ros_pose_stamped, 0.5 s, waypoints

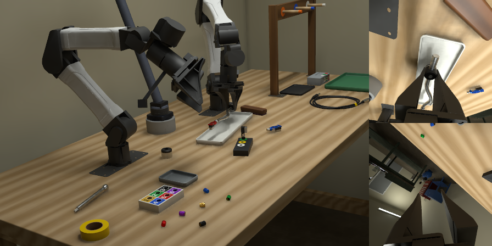R 334 -292 197, 82 5 -57, -47 64 -61, 45. L 181 182 51, 3 -19 -98, 99 14 0, 23. Camera 1006 -1376 544, -53 80 -29, 84 53 -7
right_pose: {position: {x: 0.3340, y: -0.2917, z: 0.1971}, orientation: {x: -0.388, y: 0.797, z: -0.178, w: 0.427}}
right_gripper: {position: 0.0449}
left_pose: {position: {x: 0.1807, y: 0.1819, z: 0.0513}, orientation: {x: 0.652, y: 0.752, z: -0.065, w: 0.075}}
left_gripper: {position: 0.0228}

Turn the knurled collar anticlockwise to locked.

right_pose: {position: {x: 0.3349, y: -0.2928, z: 0.1982}, orientation: {x: -0.405, y: 0.789, z: -0.187, w: 0.423}}
right_gripper: {position: 0.0448}
left_pose: {position: {x: 0.1830, y: 0.1806, z: 0.0214}, orientation: {x: 0.647, y: 0.756, z: -0.068, w: 0.067}}
left_gripper: {position: 0.0129}
